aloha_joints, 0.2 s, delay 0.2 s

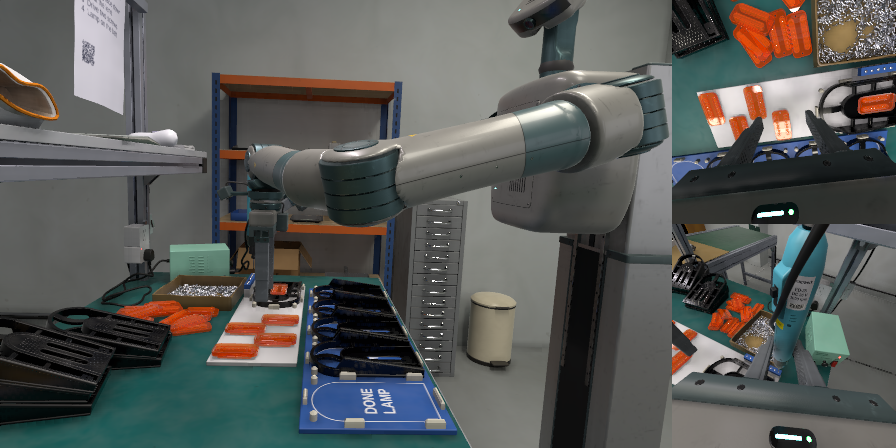R joints 75 56 -87 120 -148 51 -118, 706 -218 174, 76 29 -58, 35 -94 -1, 36. L joints 74 17 -78 86 74 -96 67, 642 42 77, 0 0 -100, 1 -100 0, 79. Torso joints 657. Base. Camera 531 885 328, -4 -99 -13, -100 3 4
[1.290, 0.304, -1.359, 1.503, 1.292, -1.675, 1.165, 0.62, 1.307, 0.980, -1.510, 2.091, -2.586, 0.887, -2.051, 0.28, 0.657, 0.000, 0.000, 0.000]

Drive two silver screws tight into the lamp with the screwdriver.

[1.290, 0.303, -1.360, 1.503, 1.292, -1.675, 1.166, 0.62, 1.297, 0.973, -1.515, 2.078, -2.597, 0.876, -2.059, 0.20, 0.657, 0.000, 0.000, 0.000]
